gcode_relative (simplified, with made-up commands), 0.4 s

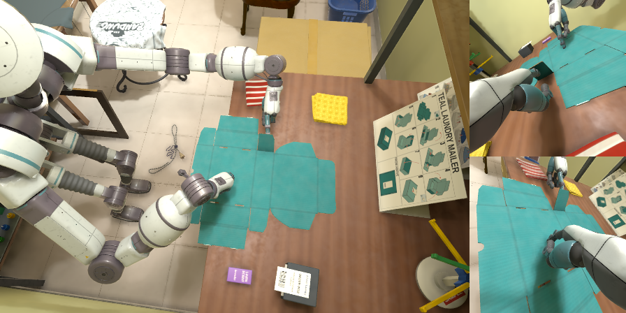R 707 -114 787, -11 -10 -99, 70 70 -15, 0, tips 44 96 117, 40 137 149, 8 50 80. L 881 254 775, 1 -11 -99, -14 98 -12, 0, tips 44 -96 117, 34 -175 122, 8 -50 80. Base. Camera 849 -447 1881, -8 41 -91, 99 12 -3

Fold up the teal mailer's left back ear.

T2 G91 G1 X-16.0 Y-59.3 Z15.8 A2.8 B0.4 C9.9 S0.0
T2 M100 (index) 9.6 4.3 3.9
